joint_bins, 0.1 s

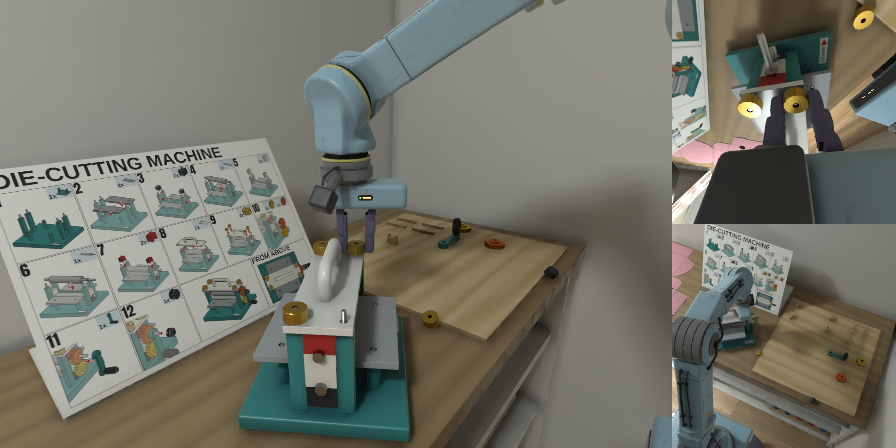R joints -6 23 5 97 -22 71 47, 544 89 144, 0 0 -100, -81 -59 0, 24. Torso joints 453. Base. Camera 227 464 336, 64 -70 -32, -75 -66 -3

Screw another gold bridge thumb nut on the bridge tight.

122 129 119 127 131 130 164 64 128 128 128 128
